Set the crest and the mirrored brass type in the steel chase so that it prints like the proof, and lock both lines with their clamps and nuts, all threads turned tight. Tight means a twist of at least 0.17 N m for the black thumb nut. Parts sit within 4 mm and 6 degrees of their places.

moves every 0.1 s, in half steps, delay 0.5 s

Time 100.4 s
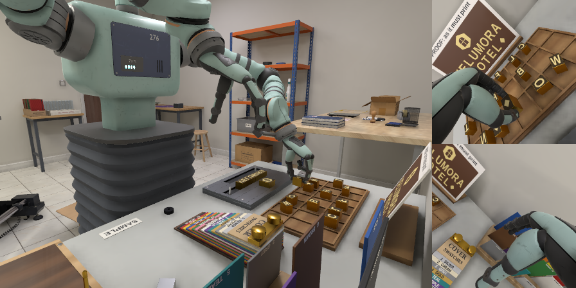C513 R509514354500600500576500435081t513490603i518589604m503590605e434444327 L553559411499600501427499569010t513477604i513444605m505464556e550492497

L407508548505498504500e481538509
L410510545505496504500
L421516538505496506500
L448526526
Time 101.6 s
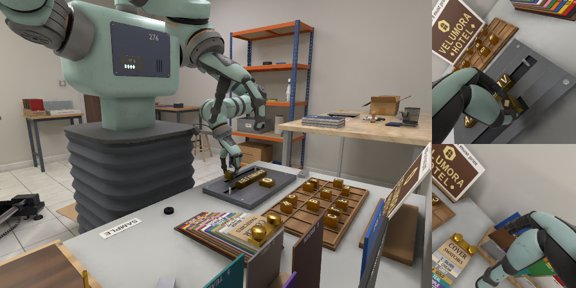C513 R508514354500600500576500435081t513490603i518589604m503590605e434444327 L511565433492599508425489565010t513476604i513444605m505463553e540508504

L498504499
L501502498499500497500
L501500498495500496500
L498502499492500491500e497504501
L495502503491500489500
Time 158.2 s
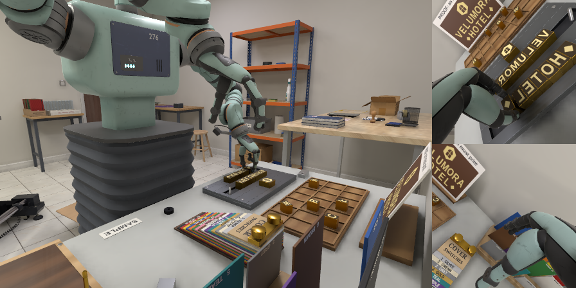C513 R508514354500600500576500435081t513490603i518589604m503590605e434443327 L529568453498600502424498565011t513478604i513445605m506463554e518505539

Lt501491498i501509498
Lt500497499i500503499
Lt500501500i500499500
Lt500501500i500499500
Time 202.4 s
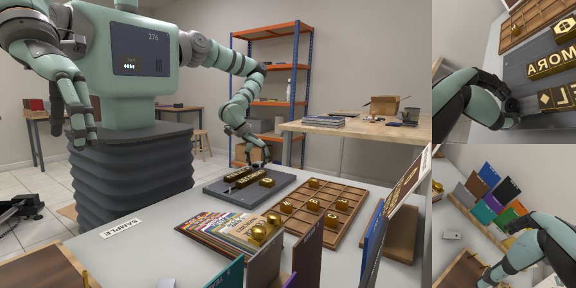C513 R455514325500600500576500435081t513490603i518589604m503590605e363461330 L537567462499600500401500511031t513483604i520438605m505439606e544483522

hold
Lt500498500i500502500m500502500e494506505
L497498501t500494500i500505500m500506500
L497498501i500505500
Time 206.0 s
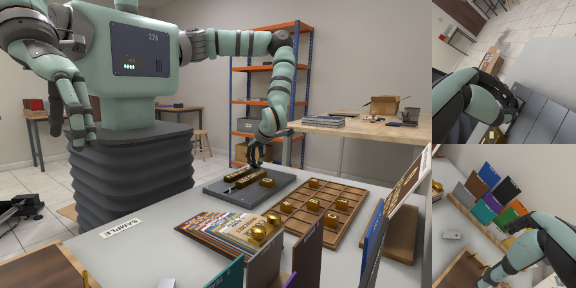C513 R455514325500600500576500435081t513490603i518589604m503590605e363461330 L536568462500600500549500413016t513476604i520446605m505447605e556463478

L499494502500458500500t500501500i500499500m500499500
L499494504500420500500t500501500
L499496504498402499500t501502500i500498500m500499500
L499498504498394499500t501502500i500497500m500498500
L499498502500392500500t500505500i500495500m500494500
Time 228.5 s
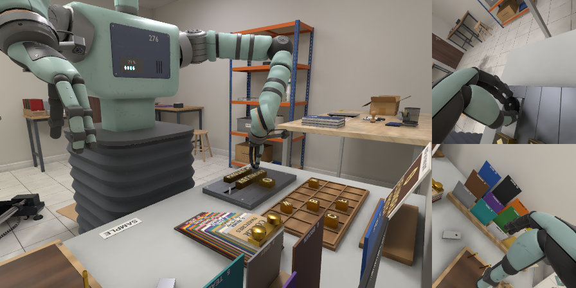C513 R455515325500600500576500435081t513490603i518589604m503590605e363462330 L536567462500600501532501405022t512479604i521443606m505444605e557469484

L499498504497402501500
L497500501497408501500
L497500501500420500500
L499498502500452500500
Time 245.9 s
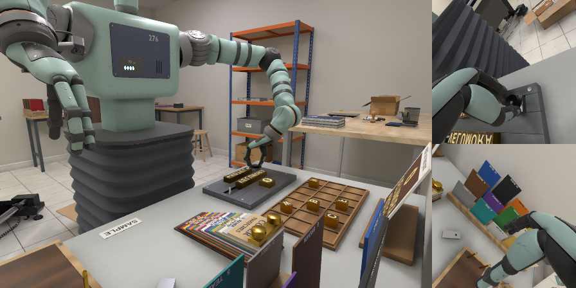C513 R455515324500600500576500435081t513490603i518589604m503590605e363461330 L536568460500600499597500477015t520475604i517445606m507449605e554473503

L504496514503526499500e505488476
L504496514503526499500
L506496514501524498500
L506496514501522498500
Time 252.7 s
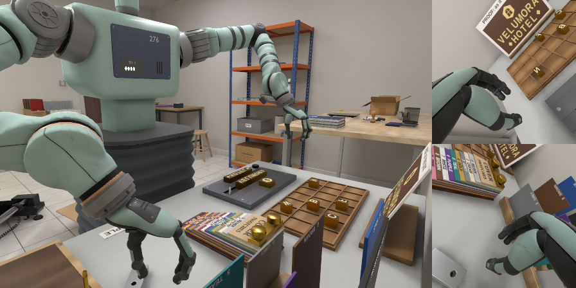C513 R481562323500600500600500498036t512515605i518564606m503564605e386505331 L569541456500600500424500565034t513484605i520437605m505437606e542446524

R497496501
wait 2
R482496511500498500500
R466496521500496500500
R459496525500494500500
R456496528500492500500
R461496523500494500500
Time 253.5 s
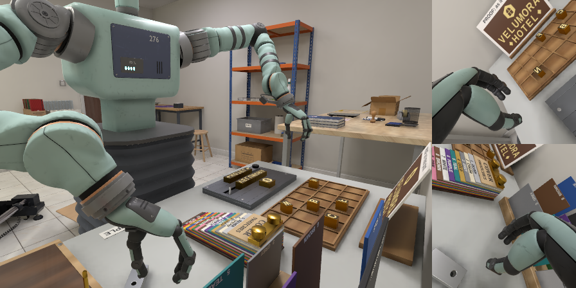C513 R481562323500600500600500498036t512515605i518564606m503564605e386505331 L569541455500600500424500565034t513484605i520437605m505437606e542446524

R469498518500496500500
R484498510
hold
hold
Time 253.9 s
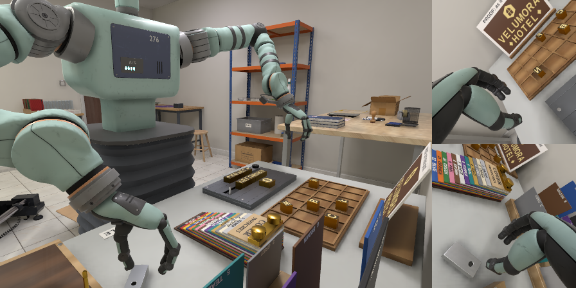C513 R474562328500600500600500501036t512515605i518564606m503564605e381503332 L569541455500600500424500565034t513484605i520437605m505437606e542446524

R497510501
R497524501
R497534501500498500500
R497538501
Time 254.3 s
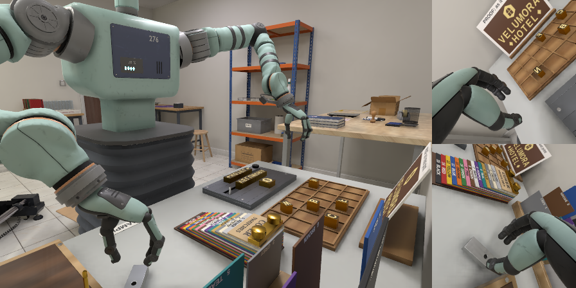C513 R469562331500600500600500504036t512515605i518564606m503564605e375501333 L569541455500600500424500565034t513484605i520437605m505437606e542446524

R497534501
R497524501
R499512502
R499502502
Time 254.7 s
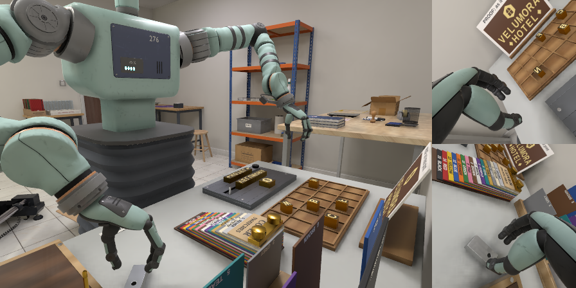C513 R469565331500600500600500504036t512515605i518564606m503564605e375502333 L569541455500600500424500565034t513484605i520437605m505437606e542446524

hold
hold
Rt501506500i500494500m500494500
Ri500489500m500489500
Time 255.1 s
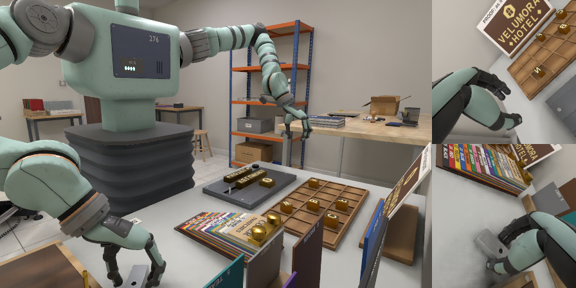C513 R469573331500600500600500505036t512515605i518564606m503564605e377506335 L569541455500600500424500565034t513484605i520437605m505437606e542446524

Rt500506500i500494500
Rt500505500i500494500
Rt500503499i500497499m500500499
Rt501509498i500493498m500498499
Rt501515496i499490497m500496498
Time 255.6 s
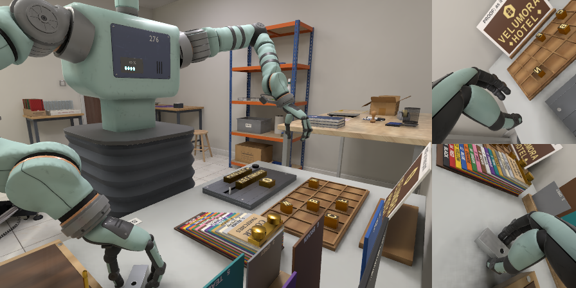C513 R469573331500600500600500505031t513517605i518561606m504561605e377507335 L569541455500600500424500565034t513484605i520437605m505437606e542446524

Rt501517495i499489496m500495498
Rt501517495i499488496m500494498
hold
hold
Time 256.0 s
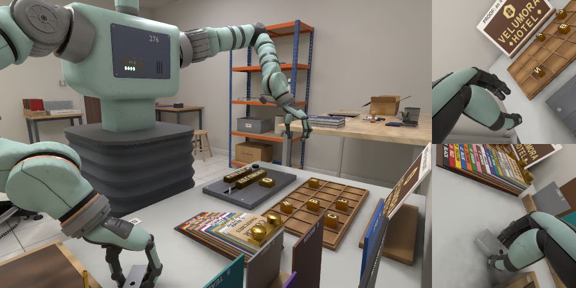C513 R469573331500600500600500505022t513520605i518555605m503555605e377507335 L569541455500600500424500565034t513484605i520437605m505437606e542446524

hold
R497484501
R497462501
R501442504500502500500
R505428512500504500500
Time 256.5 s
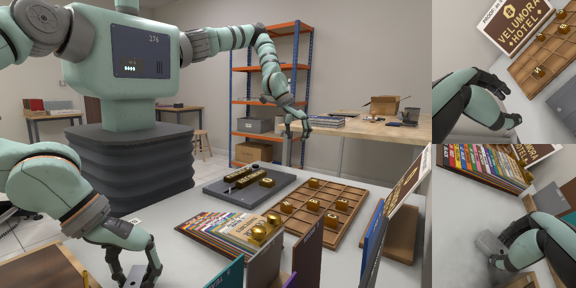C513 R469573331500600500600500505021t513522604i517554605m503555605e377507335 L569541455500600500424500565034t513484605i520437605m505437606e542446524

R513428527500506500500
R522434545500510500500
R530444558500516500500
R534452565500518500500
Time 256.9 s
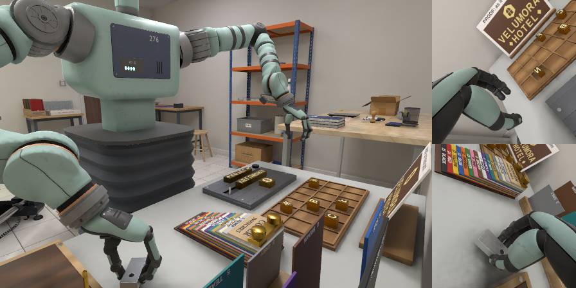C513 R469566331500600500600500504020t513522604i517554605m503555605e375503334 L569541455500600500424500565034t513484605i520437605m505437606e542446524

R535460570500518500500
R536468572503518499500e555546513
R535476574503518499500
R537484575500520500500
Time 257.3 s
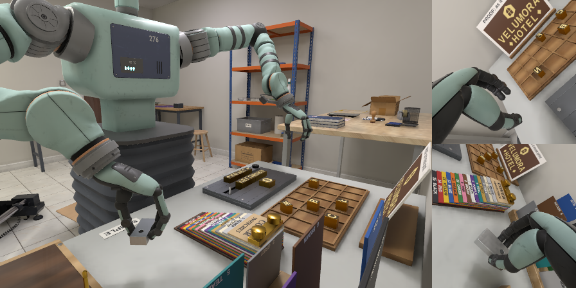C513 R472553338500600500600500498020t513522604i517554605m503555605e376500332 L569541455500600500424500565034t513484605i520437605m505437606e542446524

R539490575500520500500
R537494577500520500500
R537494577500520500500
R537496577500520500500
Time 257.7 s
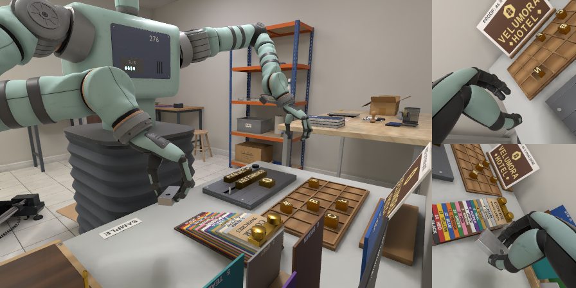C513 R482545356500600500598500482020t513522604i517554605m503555605e390510334 L569541455500600500424500565034t513484605i520437605m505437606e542446524

R537498577500520500500
R537500577500520500500
R537504575500520500500
R535508574501520498500
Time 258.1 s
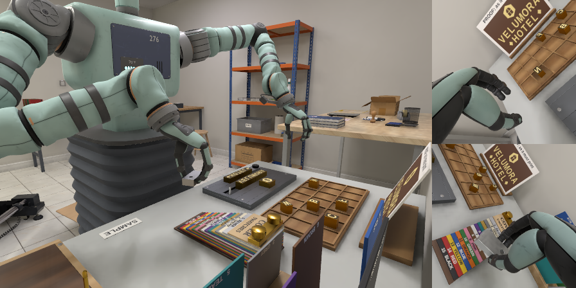C513 R490544371500600500595500469020t513522604i517554605m503555605e403519340 L569541455500600500424500565034t513484605i520437605m505437606e542446524

R534518571501518498500
R531530568500518500500
R527540561500516500500e534502553
R524546551501514498500e529496534
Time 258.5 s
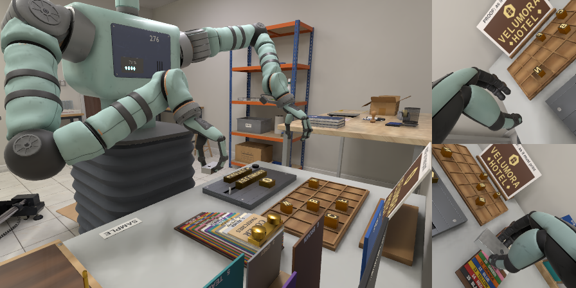C513 R500545390499600500588501452020t513522604i517554605m503555605e424531360 L569541456500600500424500565034t513484605i520437605m505437606e542446524

R520544542501510498500e523494528
R515534532501508498500e521492519
R507520519e517492505
R500506506e509496499
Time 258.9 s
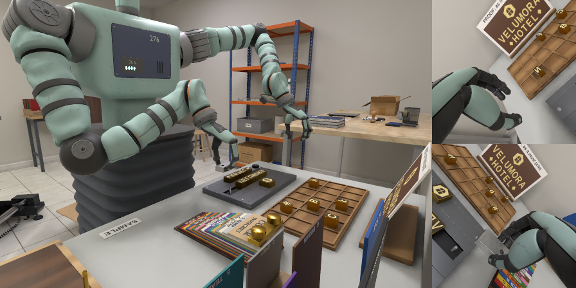C513 R507552405499600500580501440020t513522604i517554605m503555605e433533376 L569541456500600500424500565034t513484605i520437605m505437606e542446524

Re504498499
hold
hold
R498498499500502500500
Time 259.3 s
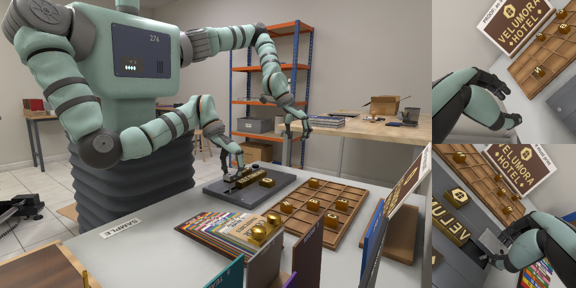C513 R511559413500600500576500435020t513522604i517554605m503555605e437532380 L569541456500600500424500565034t513484605i520437605m505437606e543446524

hold
hold
B499500500
hold
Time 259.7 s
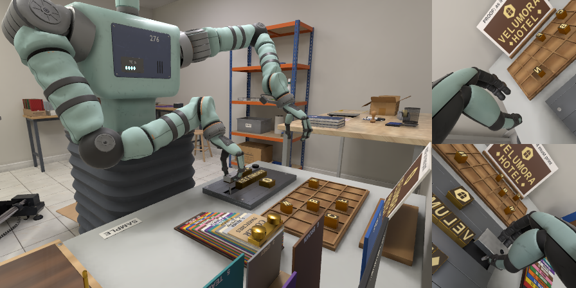C513 R512560413500600500576500435020t513522604i517554605m503555605e438532380 L569541456500600500424500565034t513484605i520437605m505437606e543446524

R496496501
hold
hold
hold
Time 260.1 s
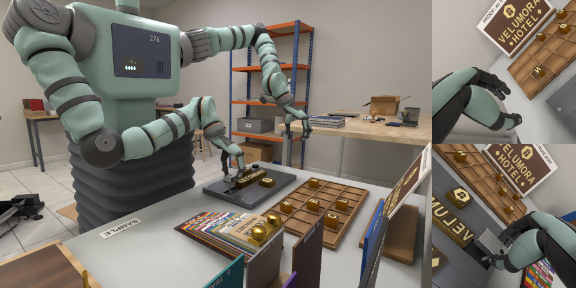C513 R512560413500600500576500435020t513522604i517554605m503555605e438532381 L569541456500600500424500565034t513484605i520437605m505437606e542446524

R498500499
R499504497
R499510497
R498514499
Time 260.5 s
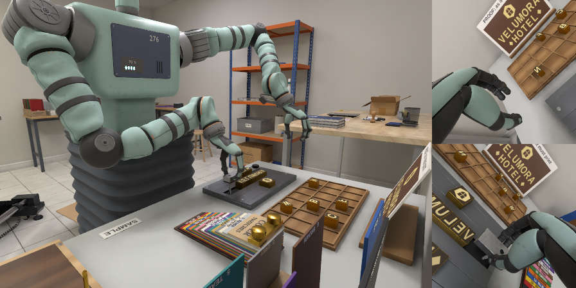C513 R511560413500600500576500435020t513522604i517554605m503555605e437532381 L569541456500600500424500565034t513484605i520437605m505437606e542446524

R498508499
hold
hold
R498500499
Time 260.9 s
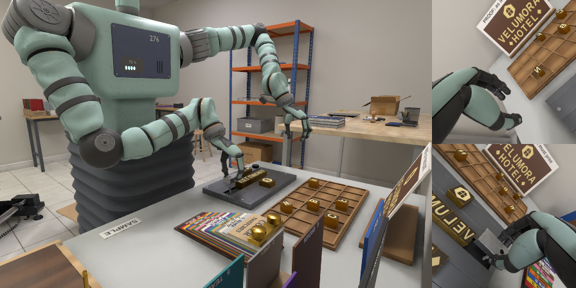C513 R512562413500600500576500435020t513522604i517554605m503555605e437532380 L569541456500600500424500565034t513484605i520437605m505437606e542446524

R498504499
R496504499
R496502499
R498502499
R497504501500498500500
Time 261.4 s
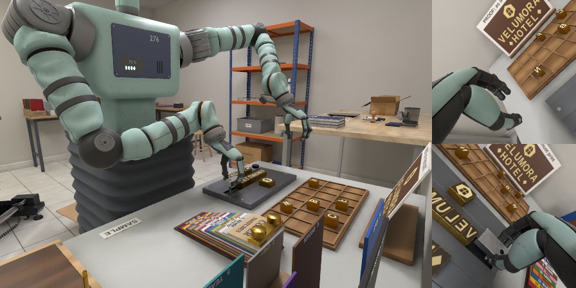C513 R512563413500600500576500435020t513522604i517554605m503555605e437532380 L569541456500600500424500565034t513484605i520437605m505437606e542446524

R497508501502498501500
R500510500505498504500
R500508500505496506500
R498506499505496504500
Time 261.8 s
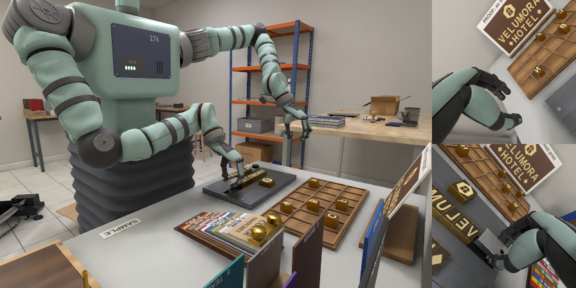C513 R512565413500600500576500435020t513522604i517554605m503555605e437532379 L569541456500600500424500565034t513484605i520437605m505437606e542446524

R498506499
R498504499
R498500499500506500500
R499498497498510499500
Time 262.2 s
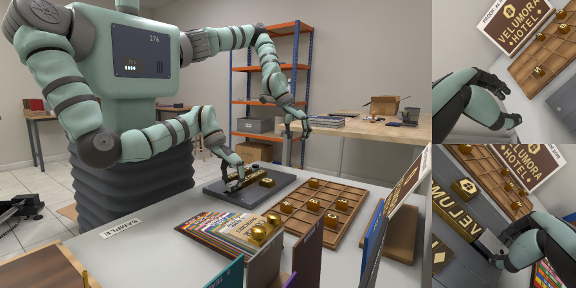C513 R512567413498600502577502436020t513522604i517554605m503555605e437532379 L569541456500600500424500565034t513484605i520437605m505437606e542446524

R498500499497506497500t500517495i500489497
R498500499495500496500
R496500499495498494500e505496491
R496500499497498495500
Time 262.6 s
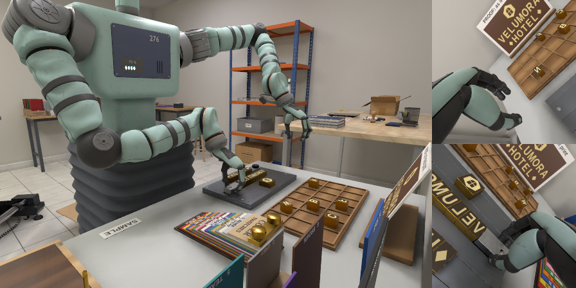C513 R512569413496600504578505437021t513521604i517554605m503554605e438531378 L569541456500600500424500565034t513484605i520437605m505437606e542446524

R496500499499498497500
hold
hold
Rt501509498i500495498m500498499
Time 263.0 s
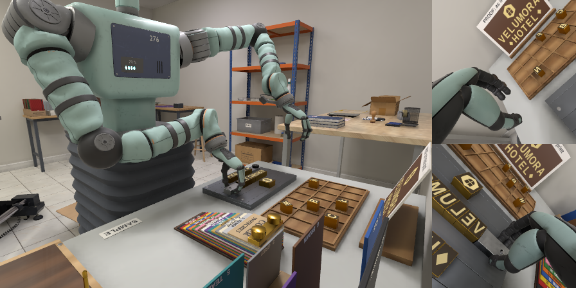C513 R512569413498600501575502434021t512521604i517554605m503554605e438532379 L569541456500600500424500565034t513484605i520437605m505437606e542446524

Rt501500500i500499500m500499500
Rt500499500i500501500m500501500
Rt500499500i500502500m500502500
R497500501t500499500i500503500m500503500
Rt500498500i500504500m500503500
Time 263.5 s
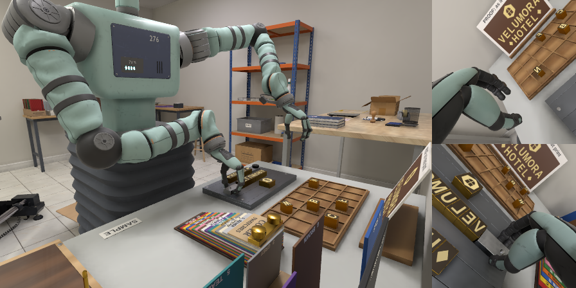C513 R512569413500600500576500435021t512521604i518554605m503554605e438532378 L569541456500600500424500565034t513484605i520437605m505437606e542446524

Rt500494500i500509500m500507500
Rt501493500i500510500
Rt501493500i500509500
Ri500506500
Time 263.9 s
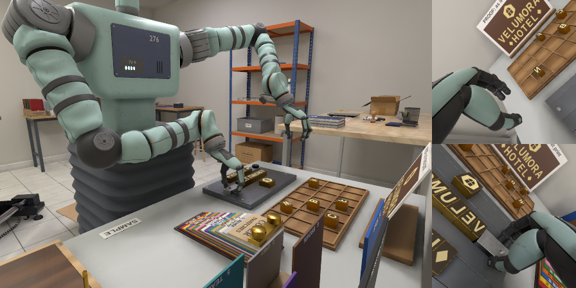C513 R512569413500600500576500435024t512519604i518555605m503555605e438532378 L569541456500600500424500565034t513484605i520437605m505437606e542446524

R498484499t501497500 L505496510
R496456499t500501500i500501500 L521496527e487504523
R490432491t500507500i500497500m500499500 L528496536e483506528
R479418474t501514498i500492499m500497499 L528494538e482502524
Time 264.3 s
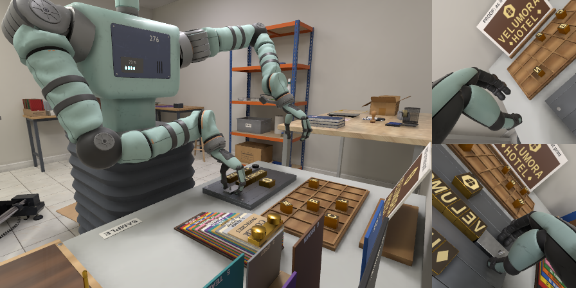C513 R512570413500600500576500435035t512515604i518563605m503562605e438532378 L569541456500600500424500565034t513484605i520437605m505437606e542446524

R468416456500502500500t500502500i500497500m501500500 L521494527
R460420441500504500500m500501500e469516505 L507496511
R451434428497504501500m500502501e463512497
R444456419497504501500e453512483
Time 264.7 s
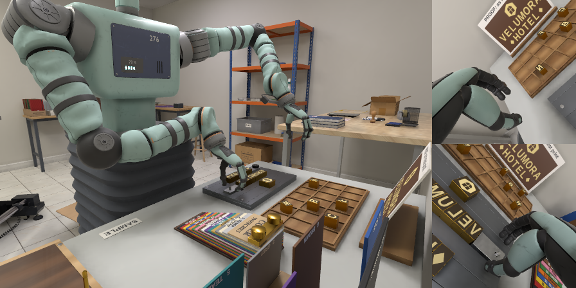C513 R512565413500600500576500435041t513512604i518567605m503563605e437532379 L571541458500600500424500565034t513484605i520437605m505437606e541446526

R440472416497504501500e446512471
R439480414497504501500e441508461
R438486411500506500500e437502453
R438490411500506500500e433496447
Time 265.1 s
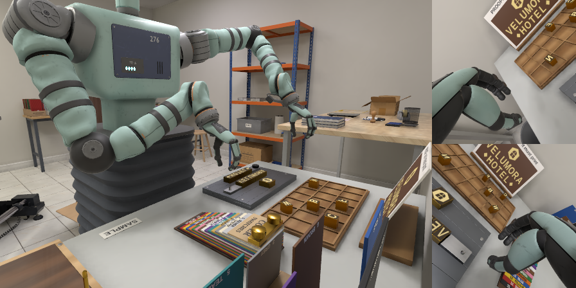C513 R505546402501600501575500434033t513517604i518563605m503563605e430535379 L576541464500600500424500565034t513484605i520437605m505437606e538446530

R438492409497504501500e429488444
R438492411497504501500e424478441
R438494411499504502500e420470439
R438496411500506500500e415462444
